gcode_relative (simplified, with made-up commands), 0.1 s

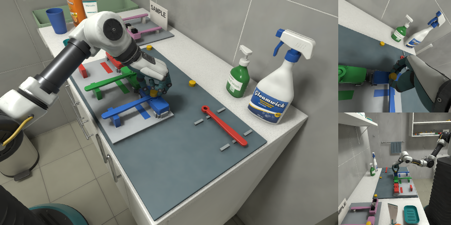R 572 -292 80, 0 0 -100, 71 -70 0, 16, tips 16 31 124, 24 62 125, 6 64 125, -9 40 64, -21 39 58. Base. Camera 189 -593 485, 59 37 -71, 57 -82 4

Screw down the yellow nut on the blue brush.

G91 G1 X-0.2 Y-0.1 Z-0.8 A0.0 B0.0 C0.0 S0.6
M100 (index) 0.1 -1.0 -0.2
M100 (ring) 0.0 0.0 -1.6
M100 (little) 0.4 0.0 -1.2
